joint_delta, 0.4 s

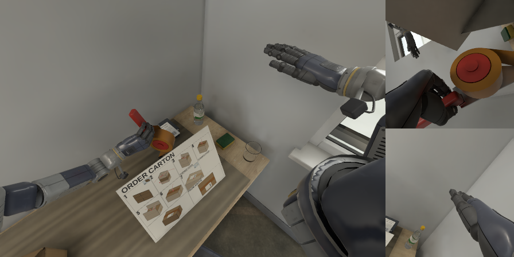R joints 92 48 -30 118 88 -85 -17, 393 -387 544, 55 15 -82, 79 22 57, 29, tips 55 104 74, 27 144 96, 4 153 102, -17 145 97, -40 123 85. L joints 25 65 -129 53 -125 -60 131, 601 -7 276, 85 -53 -5, 49 81 -32, 15, tips 13 -30 124, 17 -60 125, 3 -60 125, -13 -60 121, -29 -58 109. Torso joints 773. Base. Head -20 50. Camera 107 -28 830, 60 -22 -77, -34 -94 0

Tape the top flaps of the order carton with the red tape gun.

R500502501500501500502499i500500500m500500501r500500500l500500500 L575631525690535570513485t504456477i503524489m501511495r501504498l502503499 T499 E499500
